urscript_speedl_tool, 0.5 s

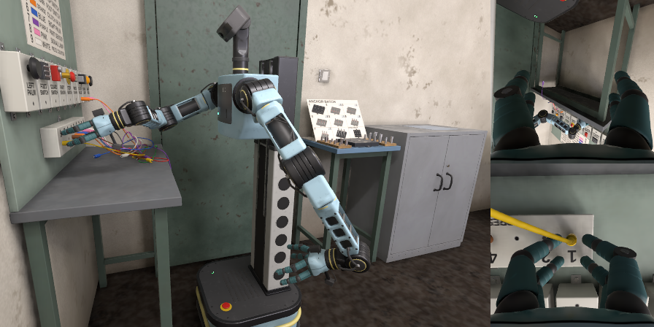R -551 142 882, -89 34 -32, 34 0 -94, 26, tips 19 -21 131, 19 21 131, -19 20 131, -19 -20 131. L 150 527 805, -83 39 41, -39 12 -91, 112, tips 19 66 131, 19 -66 131, -19 -66 131, -19 66 131. Base. Camera 1101, 1 24 97, 100 -2 0

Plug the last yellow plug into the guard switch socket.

speedl(in_tool([-0.024, 0.001, -0.141, 0.01, 0.71, -0.02]), a=5) # right
rq_move(196) # right
set_thumb([0.000, 0.000, 0.000]) # right
set_index([0.000, 0.000, 0.000]) # right
set_middle([0.000, 0.000, 0.000]) # right
set_ring([0.000, 0.000, 0.000]) # right
speedl(in_tool([0.000, 0.000, 0.000, 0.00, 0.00, 0.00]), a=5) # left
rq_move(0) # left
set_thumb([0.000, 0.000, 0.000]) # left
set_index([0.000, 0.000, 0.000]) # left
set_middle([0.000, 0.000, 0.000]) # left
set_ring([0.000, 0.000, 0.000]) # left
set_base([0.000, 0.000, 0.000])
